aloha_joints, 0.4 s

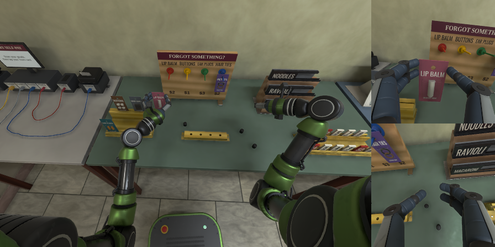R joints 34 17 129 62 -111 87, 551 -370 203, 70 -7 -71, -9 -100 0, 26, tips 0 -22 145, 12 21 146, -12 21 146. L joints -5 -3 121 61 -47 39, 635 98 195, 100 -9 0, -9 -100 0, 53, tips 0 35 145, 12 -35 146, -12 -35 146. Torso joints 506. Base. Head -3 54. Camera 106 -4 703, 59 -3 -81, -5 -100 0
[-0.094, -0.056, 2.105, 1.067, -0.816, 0.679, 0.42, 0.000, 0.035, 0.145, 0.012, -0.035, 0.146, -0.012, -0.035, 0.146, 0.588, 0.293, 2.254, 1.075, -1.936, 1.515, 0.21, 0.000, -0.022, 0.145, 0.012, 0.021, 0.146, -0.012, 0.021, 0.146, 0.506, 0.000, 0.000, 0.000, -0.048, 0.939]

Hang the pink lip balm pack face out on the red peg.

[-0.190, 0.079, 1.966, 0.987, -0.744, 0.733, 0.31, 0.000, 0.031, 0.145, 0.012, -0.031, 0.146, -0.012, -0.031, 0.146, 0.589, 0.293, 2.256, 1.076, -1.936, 1.515, 0.21, 0.000, -0.022, 0.145, 0.012, 0.021, 0.146, -0.012, 0.021, 0.146, 0.506, 0.000, 0.000, 0.000, -0.048, 0.939]
